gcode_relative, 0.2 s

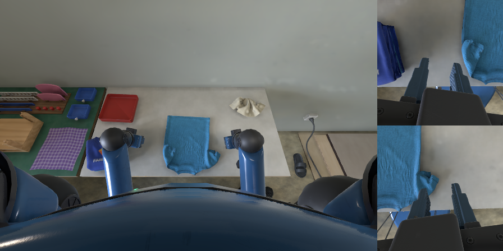R 363 -194 251, 37 0 -93, 15 -99 6, 35. L 367 236 252, 38 -1 -93, -18 -98 -7, 35. Base. Camera 94 0 912, 47 0 -88, 1 -100 0

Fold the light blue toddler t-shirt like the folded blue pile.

T1 G91 G1 X0.0 Y-0.2 Z-17.9
T2 G91 G1 X-0.1 Y0.3 Z-18.0
